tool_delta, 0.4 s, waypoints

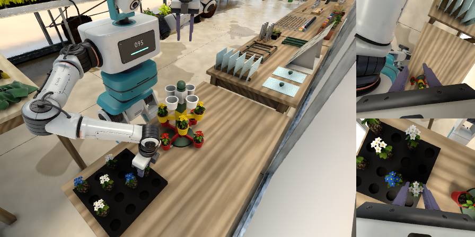R -145 693 406, -22 97 10, 42 0 91, 42. L 34 341 961, 0 100 0, 99 0 -15, 50. Base. Camera 749, 0 69 72, 100 0 0

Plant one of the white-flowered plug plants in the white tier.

R510503452500500502499 B500500500
